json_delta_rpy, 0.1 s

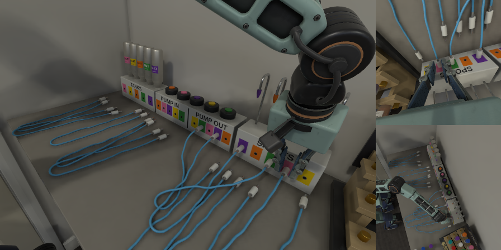R 614 -381 939, 37 0 -93, -1 100 0, 20. Base. Camera 220 -419 1227, 65 56 -52, 68 -74 6

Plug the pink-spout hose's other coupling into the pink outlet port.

{"arm": {"position": {"x": -8.7, "y": -10.7, "z": 3.5}, "rotation": {"roll": -0.1, "pitch": -0.1, "yaw": 1.0}}}
